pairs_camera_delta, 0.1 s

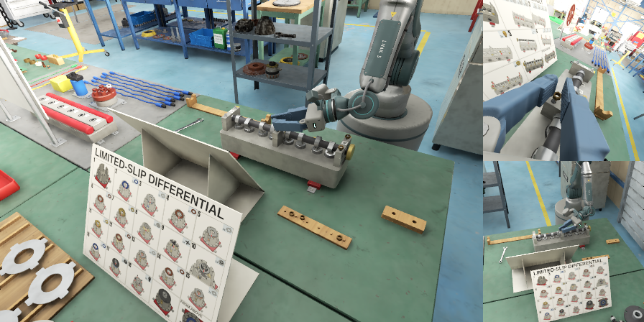R 105 -124 856, -88 10 46, 28 -68 68, 12. Base. Camera 633, -7 -76 -64

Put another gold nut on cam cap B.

position x=+0 y=+2 z=+1 grip=-2 | base forward=+0 left=+0 turn_left=+0.0
